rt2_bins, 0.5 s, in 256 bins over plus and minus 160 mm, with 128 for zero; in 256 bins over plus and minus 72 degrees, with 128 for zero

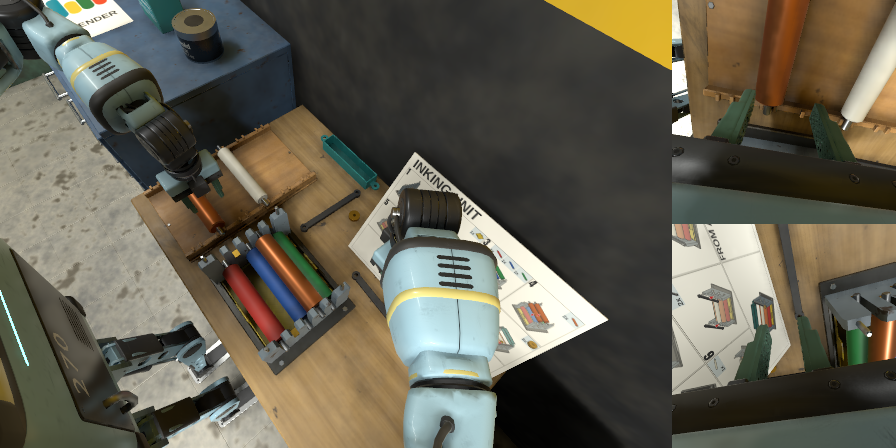R 562 -209 177, 0 -1 -100, -100 3 0, 29. L 363 196 105, 0 0 -100, 100 0 0, 58. Base. Camera 336 -270 744, 31 32 -89, 77 -64 4

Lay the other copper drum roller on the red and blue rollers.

0 128 128 128 128 128 128 188 118 177 105 128 128 128 120 128 128 128
